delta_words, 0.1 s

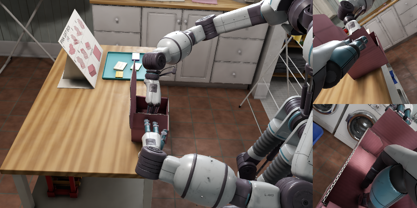R 32 908 1094, -7 100 -1, -3 -1 -100, 5, tips 21 39 154, 24 75 156, 9 54 93. L 32 874 819, -2 93 36, 8 36 -93, 36, tips 73 -128 92, 38 -177 119, 6 -191 124. Base. Camera 1772, 4 61 79, 100 -6 0

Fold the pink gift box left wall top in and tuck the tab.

R down 15 tipaway 1 open 7t501501500i498515502m500500500 L left 4 up 3 away 18 tipnear 4 cw 2 close 1t500500500i500500500m501500501 B500500500
